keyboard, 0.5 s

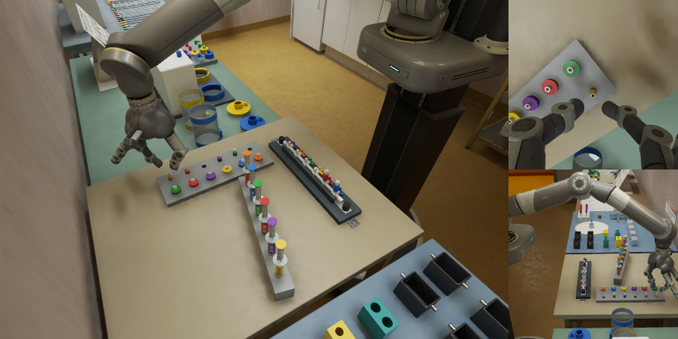R -255 521 565, 1 100 0, -97 1 24, 23, tips 0 -25 176, 30 125 157, 0 22 178, -30 124 158. Base. Camera 599, -3 70 71, 100 4 0

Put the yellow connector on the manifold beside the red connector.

> f11
